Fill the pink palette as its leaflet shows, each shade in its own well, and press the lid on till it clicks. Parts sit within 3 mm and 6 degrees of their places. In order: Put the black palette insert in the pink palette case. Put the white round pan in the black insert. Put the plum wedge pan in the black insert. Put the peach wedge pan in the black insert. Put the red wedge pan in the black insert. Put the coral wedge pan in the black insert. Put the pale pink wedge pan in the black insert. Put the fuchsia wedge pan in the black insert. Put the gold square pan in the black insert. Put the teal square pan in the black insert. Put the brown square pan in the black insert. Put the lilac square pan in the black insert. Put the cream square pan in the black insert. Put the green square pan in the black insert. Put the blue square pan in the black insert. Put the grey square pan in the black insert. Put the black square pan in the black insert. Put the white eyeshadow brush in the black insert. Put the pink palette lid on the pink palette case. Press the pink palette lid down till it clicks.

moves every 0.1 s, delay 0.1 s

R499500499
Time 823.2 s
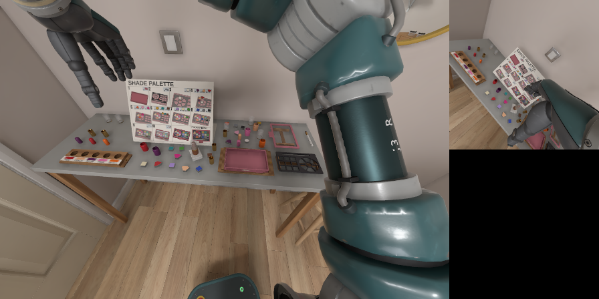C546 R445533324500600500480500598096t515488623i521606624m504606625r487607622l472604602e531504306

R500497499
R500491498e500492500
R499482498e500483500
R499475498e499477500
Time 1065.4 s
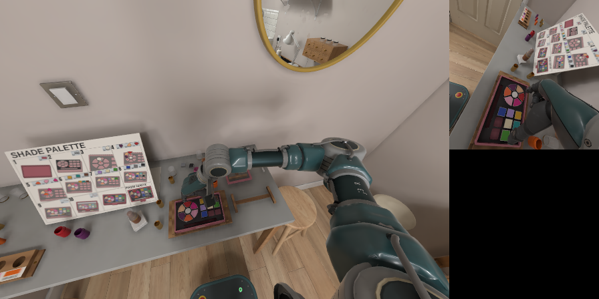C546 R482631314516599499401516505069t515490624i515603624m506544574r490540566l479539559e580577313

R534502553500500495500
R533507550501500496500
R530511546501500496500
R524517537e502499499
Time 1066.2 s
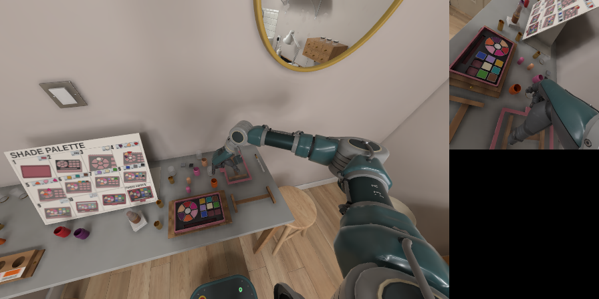C546 R505640348524597498403524505069t515490624i515603624m506544574r490540566l479539559e586574309

hold
hold
hold
hold
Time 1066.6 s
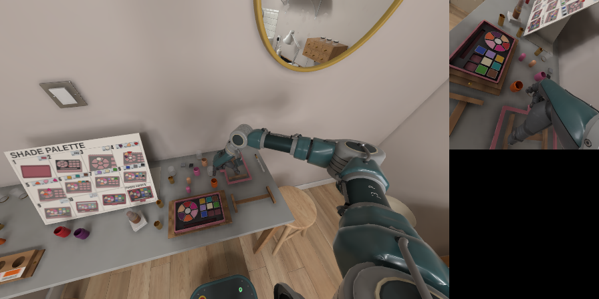C546 R505644348524597499403524505069t515490624i515603624m506544574r490540566l479539559e586576309

R500499499
R500498499
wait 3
R497486499501501500500t500507501i500495501
R493473501501503500500t500513501i500489501
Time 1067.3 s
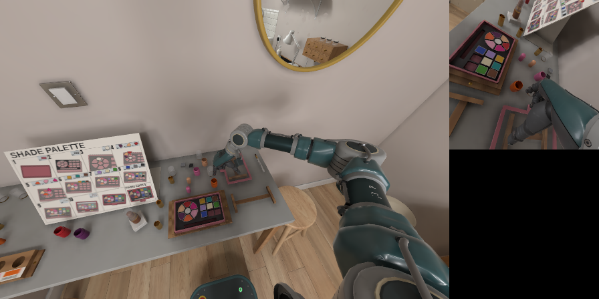C546 R505643348524597499403524505069t515490624i515603624m506544574r490540566l479539559e586576309

R482470505502510502500t500513500i500488500
R471479509502518503500t500510500i500493499
R461487514502527505500t500510499i500493499
R456493516503533507500t500513500i500489500
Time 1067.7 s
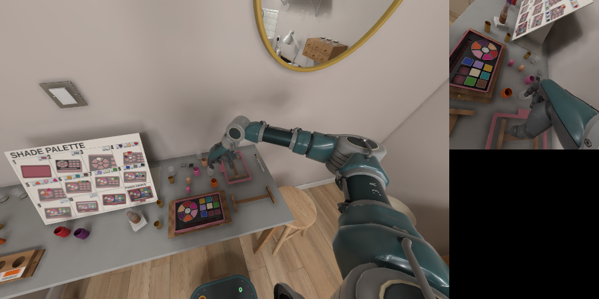C546 R499634351522598498404522518048t515504624i515590625m506544574r490540566l479539559e583573312

R455498516503537508500t500512500i500488500e474505511
R456499516503539509500t500511500i500488500e470507511
R456499516502540511500t499500500i500498500
R456500516501540512500t500501500i500498500m500500498r500500499l500500499
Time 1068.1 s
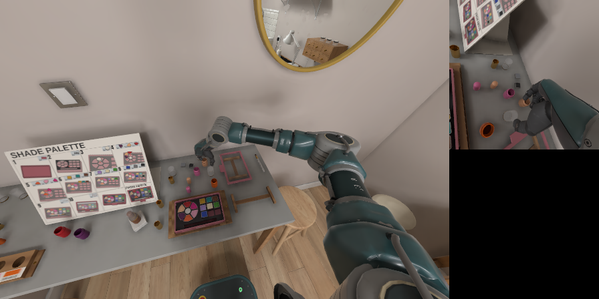C546 R479632359507600494428510568026t515519624i515576625m506544574r490540566l479539559e569576317

R456501516500538512500t500501500i500496500m500499500r500500501l500499500
R456503516500536511500t500504500
R458508515500531510500t500504500i500496500m500500501r500500501l500500501
R463515513499525509500i500497500m500500499r500500499l500501499
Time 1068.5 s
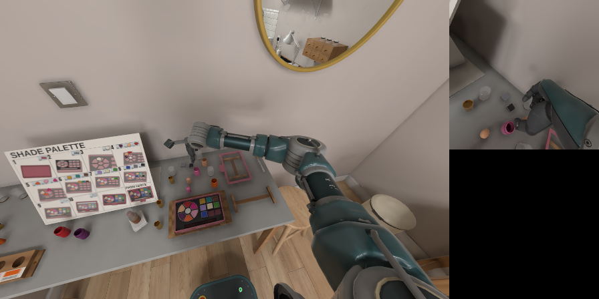C546 R463632365490599494465502594024t515519624i515573625m506543574r490540566l479539559e556582319

R475526509500516506500i500499500m500501500r499500500l500501500e469515496
R487535504500508503500t500502500i500497500r500500499
R496535501t500501500i499500500m500500501r500500501
R499528499500501500500
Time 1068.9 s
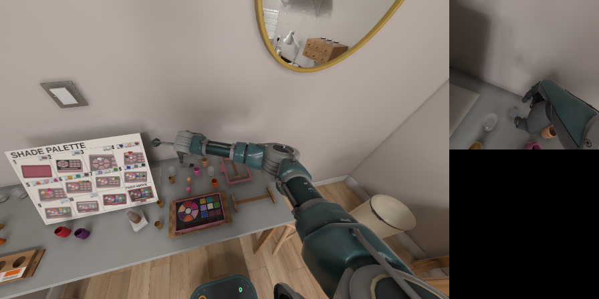C546 R452642369480598497490500599021t515522624i515571625m506544574r490540566l479540559e543588318

R500515499i500501500
R499506498
Rr500500499
hold
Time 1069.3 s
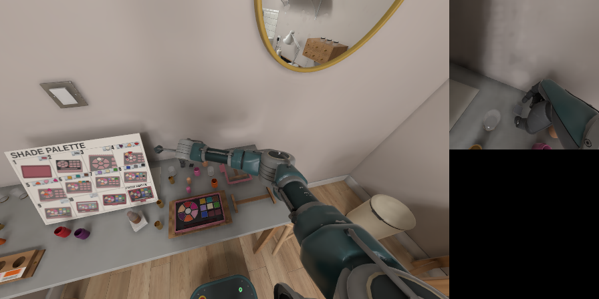C546 R451649369479598497490501600020t515522624i515571626m506543574r490540567l479540559e542592316

hold
R499501500501501500500
R498503501501502500500
R498505501500503500500
R499505500500503500500
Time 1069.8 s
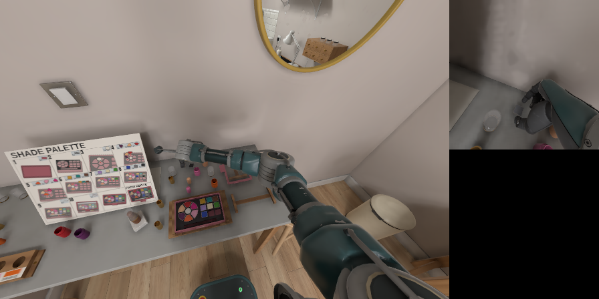C546 R451650370479598499492500600020t515522624i515571626m506543574r490540566l479540559e541593316

R499505500
R499504499
R499504499
R500505499
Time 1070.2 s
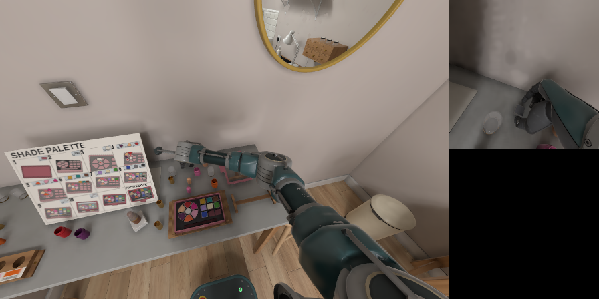C546 R451652370479598499494500600020t515522624i515571626m506543574r490540566l479540559e540594315

R500505499
R499504499
R499504499
R499504498
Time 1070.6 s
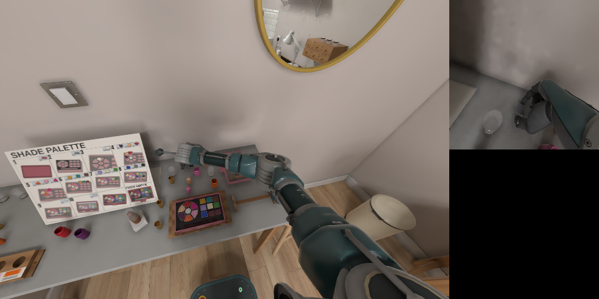C546 R451654370479598499494500600020t515522624i515571626m506543574r490540566l479540559e540595315

R499503498
R500499499
hold
Rt500499500
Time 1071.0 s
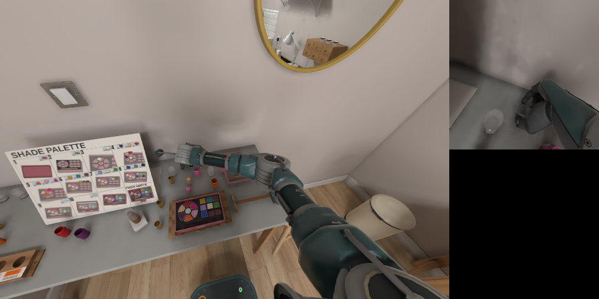C546 R451655370479598499494500600019t515523624i515571626m506543574r490540566l479540559e539595315

hold
hold
hold
Rt500505500i500495500
hold
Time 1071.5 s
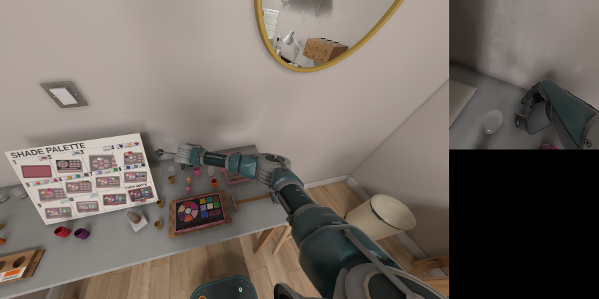C546 R451655370479598499494500600020t515522624i515571626m506543574r490540566l479540559e540595315

Rt500505500i500495500
Rt500504500i500494500
Rt500504500i500495500
Rt500504500i500494500
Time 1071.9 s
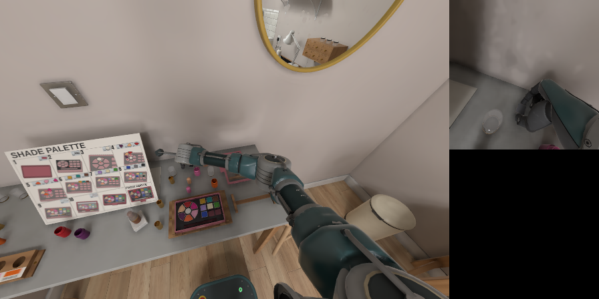C546 R451655370479598499494500600011t515528624i515564626m506543574r490540566l479540559e540595315

Rt500501499i500497499
Rt500502499i500496499m500500498r500501499l500500499
R499500498m500500497r500501498l500500498
Ri500498499r500500498
Rm500500498r500500498l501500498
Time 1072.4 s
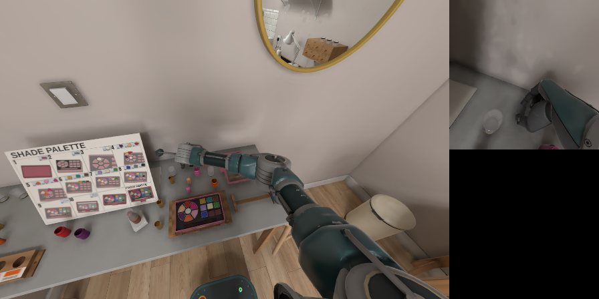C546 R451655370479598499494500600010t515528624i515562626m506544572r490541564l478540558e540595315

hold
hold
hold
R502486495500498500500
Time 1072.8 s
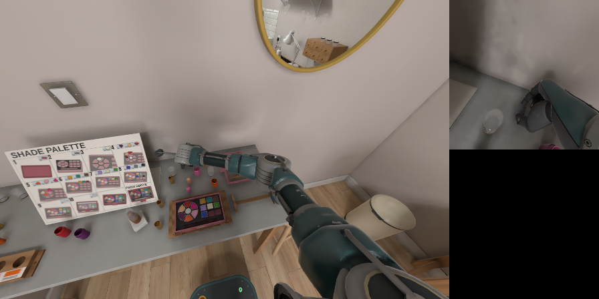C546 R451655370479598499494500600010t515528624i515563625m506544571r490541563l479540557e540595315

R505473490500495500500
R513469480501489500500
R519475470500481499500
R525483461500473499500e550487500
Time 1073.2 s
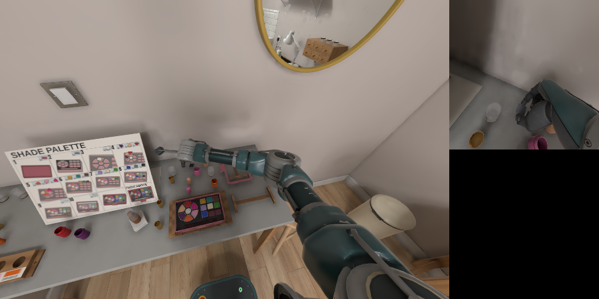C546 R455645363480598496479499598010t515528624i515563625m506544571r490540563l479540557e551592316

R527488457500467500500e553484497
R528494455500463500500e551483494
R526497456500460500500
R526500456500459500500
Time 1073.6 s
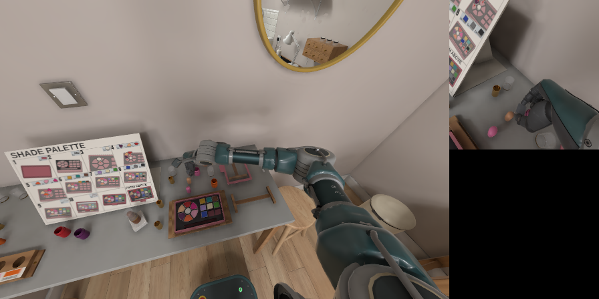C546 R465641347483598489441499581010t515528624i515563625m506544571r490540563l479540557e566587315

R526500457500459500500
R526500457499460500500
R525500457499461500500
R525501456500462500500
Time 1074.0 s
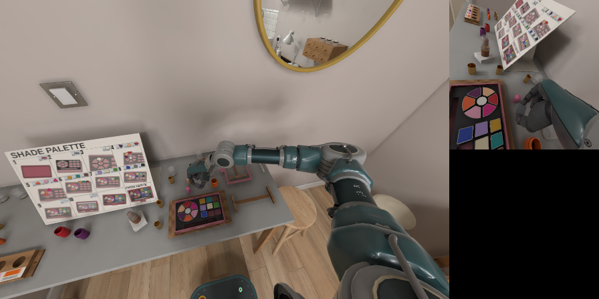C546 R476641330493598481407500536010t515528624i515563625m506544571r490540563l479540557e580580312

R525503456500465500500
R524505460499471500500
R521507465499477500500
R515510473500483499500
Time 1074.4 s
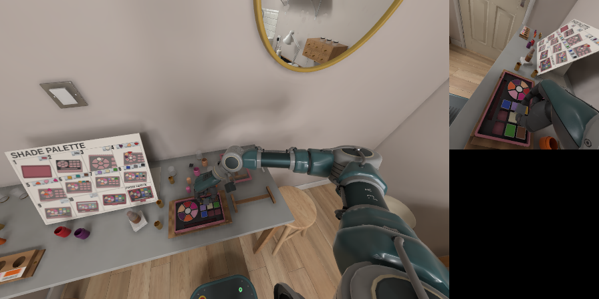C546 R486642313501598480400499492010t515528624i515563625m506544571r490540563l479540557e586579308

R510512481500488499500e503503497
R505509490e501501499
Re500499500
R499500499499500500500
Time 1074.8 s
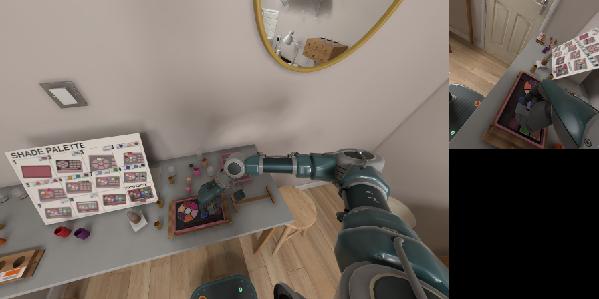C546 R490646307504598480402500478010t515528624i515563625m506544571r490540563l479540557e588581306

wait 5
R499500499
hold
hold
R499501499
R498503499501501500500
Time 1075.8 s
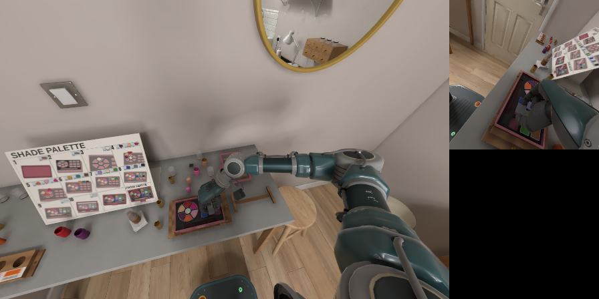C546 R490646307504598479402500478010t515528624i515563625m506544571r490540563l479540557e588581307

R498505500501502500500
R498505500
R498504500500501500500
R498503499
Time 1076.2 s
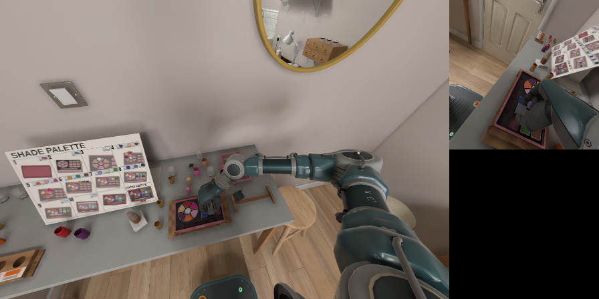C546 R489648307504598480402500480010t515528624i515563625m506544571r490540563l479540557e587582307

hold
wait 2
R500500499
R501500499500499500500
hold
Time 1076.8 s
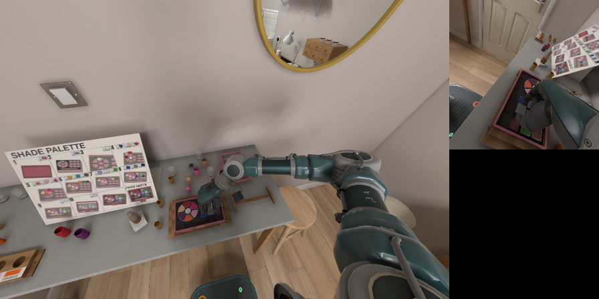C546 R489649307504598480402500480010t515528624i515563625m506544571r490540563l479540557e587582306

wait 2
Rt500502500i500499500
Rt500499500i500499500
Ri500501500
Rt500498500i500502500
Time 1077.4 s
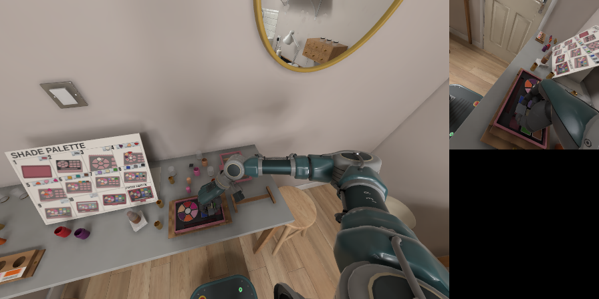C546 R490649307504598480402500479011t515527624i515563625m506544571r490540563l479540557e587582306

Rt500498500i500503500
Rt500498500i500503500
Rt500499500i500503500m500500501r500500501l500500501
Rm500500502r500500502l500500502
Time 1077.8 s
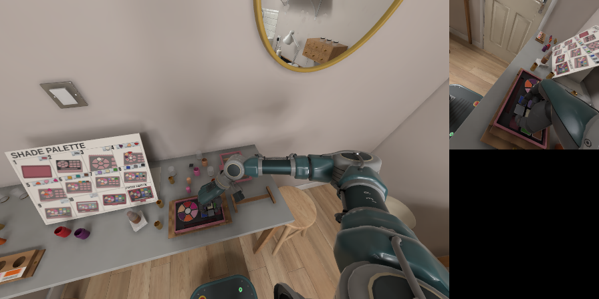C546 R490649307504598480402500479015t515525624i515566625m506544571r490540563l479540557e587582306

R499498499
R499496499i499501500m500500502r500500502
R499493499l500499501
R500492499
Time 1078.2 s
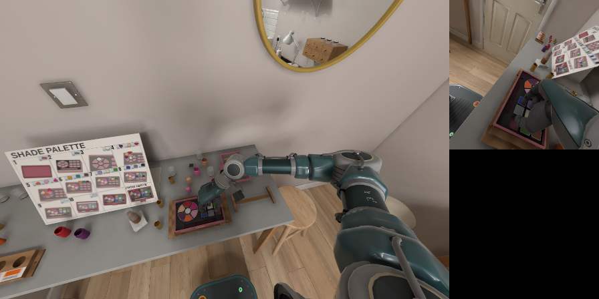C546 R489648307504598480402500479016t515525624i515568625m506544573r490540566l479539559e587581306

R500493499m500500501
hold
hold
hold
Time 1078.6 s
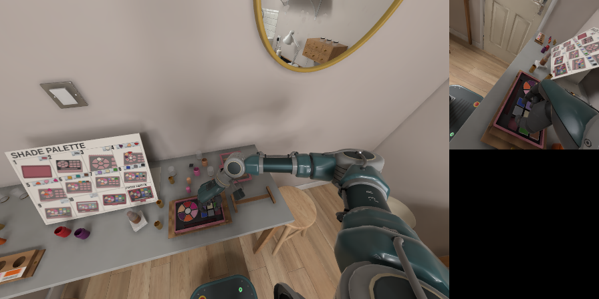C546 R490646307504598480402500479016t515525624i515568625m507543574r490540566l479539559e588581306

R493493509501501500500t500497500i500503500
R487486521502502500500
R479486537503504500500
R474491548504505499500e473496517
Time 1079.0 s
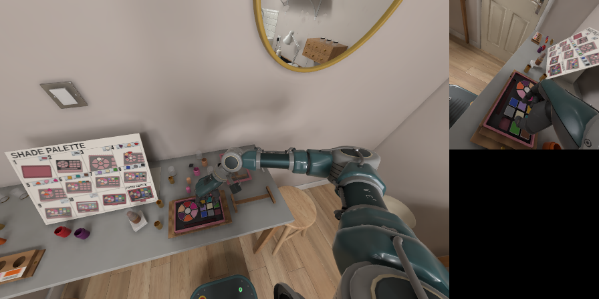C546 R486643313503598481402500481019t515523624i515570625m507544574r490540566l479539559e586580308

R470495556506507500500e467497518
R468497558507508500500e464498517
R468498559507508501500e462500515
R468498560507508501500e460500513
